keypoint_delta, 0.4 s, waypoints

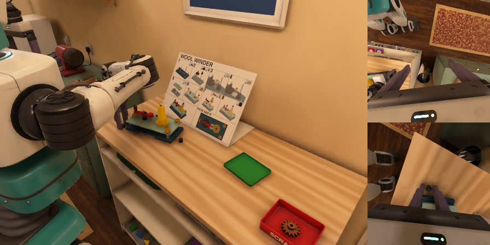R -296 600 924, 0 100 0, 48 0 88, 32. L -630 321 949, 0 100 0, -89 0 46, 128. Base. Camera 1454, -2 54 84, 100 3 0

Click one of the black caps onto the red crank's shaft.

R500497500515500528484500472 L499500500 B500500500
